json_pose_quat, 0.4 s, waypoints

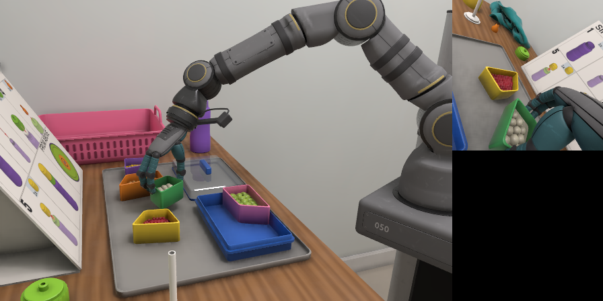R 461 -356 64, 0 0 -100, 100 0 0, 54, tips 12 5 105, 18 72 106, 3 70 106. Base. Camera 851 223 368, -65 -69 -32, -73 69 2
{"arm": {"position": [0.461, -0.356, 0.064], "rotation": [0.000, -0.707, -0.707, -0.003], "gripper": 0.054, "thumb": [0.012, 0.005, 0.105], "index": [0.018, 0.072, 0.106], "middle": [0.003, 0.070, 0.106]}, "base": [0.000, 0.000, 0.000]}

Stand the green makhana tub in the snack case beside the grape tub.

{"arm": {"position": [0.453, -0.346, 0.097], "rotation": [-0.001, -0.657, -0.754, -0.003], "gripper": 0.039, "thumb": [0.013, 0.015, 0.105], "index": [0.017, 0.066, 0.106], "middle": [0.004, 0.066, 0.105]}}
